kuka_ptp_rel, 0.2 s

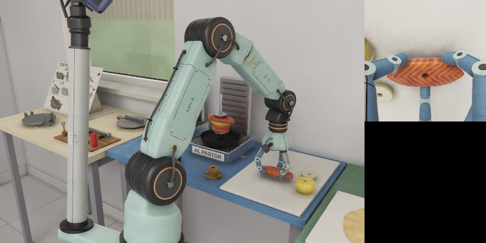R joints 27 16 108 7 47 -82, 393 -203 38, 1 0 -100, 64 77 1, 60, tips 0 -37 146, 33 17 146, -35 20 146. Torso joints 194. Base. Camera -677 -420 580, 84 45 -32, 46 -89 -2

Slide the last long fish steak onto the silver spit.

PTP_REL {A1 -2.38, A2 -2.71, A3 -2.29, A4 -1.00, A5 4.75, A6 3.41}
GRIP(45.6)
SET_index({index_x -0.2, index_y 1.1, index_z 0.0})
